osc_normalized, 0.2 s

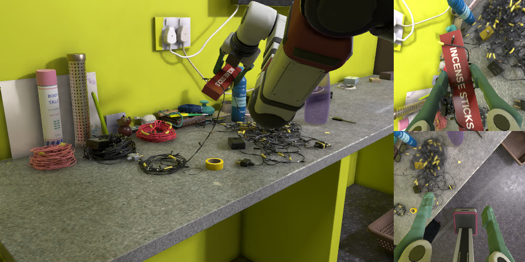R 620 -50 312, 22 12 -97, -31 -93 -18, 100. L 629 317 210, 69 26 -67, -19 -84 -51, 43. Camera -392 372 355, 96 3 -29, 3 -100 0

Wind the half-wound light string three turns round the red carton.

[0.000, 0.000, 0.000, 0.000, 0.000, 0.000, -1.00, -0.006, 0.039, -0.034, -0.033, 0.037, 0.219, 0.31]
